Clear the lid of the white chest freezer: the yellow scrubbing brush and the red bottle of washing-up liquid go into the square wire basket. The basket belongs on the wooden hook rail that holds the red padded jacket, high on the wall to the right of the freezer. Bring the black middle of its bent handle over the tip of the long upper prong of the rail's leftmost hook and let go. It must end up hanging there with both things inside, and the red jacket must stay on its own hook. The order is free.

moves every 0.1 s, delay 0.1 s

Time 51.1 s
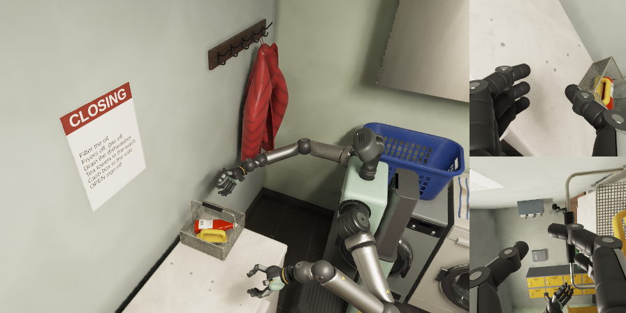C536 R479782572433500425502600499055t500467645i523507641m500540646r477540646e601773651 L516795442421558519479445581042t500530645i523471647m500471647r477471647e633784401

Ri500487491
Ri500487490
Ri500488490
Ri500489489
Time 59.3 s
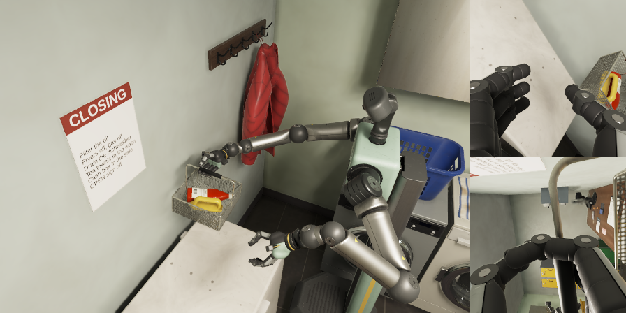C536 R459732546442489420493599491018t500479645i523479599m500514647r477513646e581727614 L515745442421559519479445581042t500530645i523471647m500471647r477471647e632735401

R504481500e498480493 L503483501e500482501
R504486500e498485493 L503487501e500486500
R504491500e497492494
L503497500
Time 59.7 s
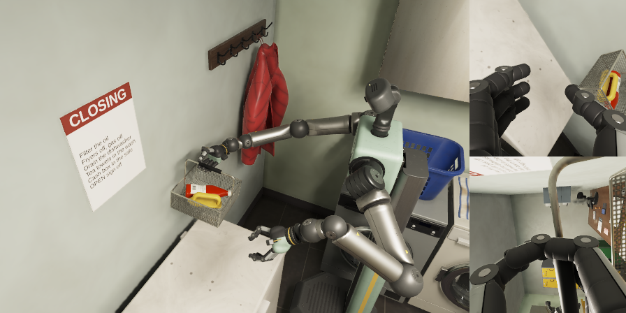C536 R459726546442489420493599491018t500479645i523479599m500514647r477512646e581720613 L515738442421559519479445581042t500530645i523471647m500471647r477471647e633727401

hold
hold
hold
R505492504500502499500
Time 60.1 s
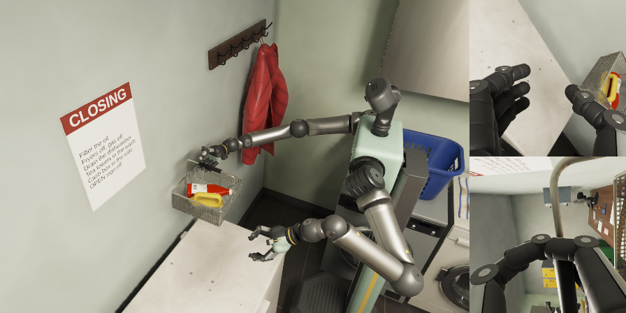C536 R458726546441489420493599491018t500479645i523479599m500514647r477512646e581719613 L515738442421559519479445581042t500530645i523471647m500471647r477471647e633727401

R508489508500503499500
R512485515500505500500
R516481519500506500500
R521476525500508500500
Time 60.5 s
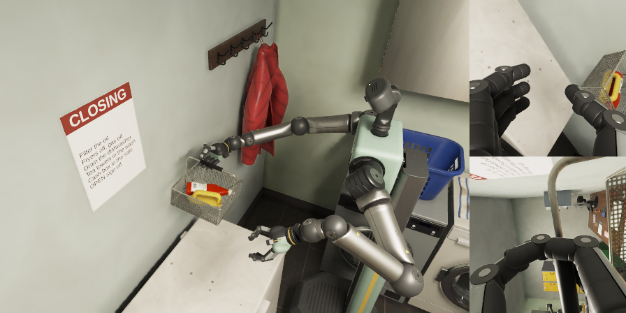C536 R460723549438489422493599492018t500479645i523479599m500514647r477512646e584720621 L515738442421559519479445581042t500530645i523471647m500471647r477471647e633727401

R523472529500510500500
R526469534500512499500
R527466535500513499500
R528465536500513500500
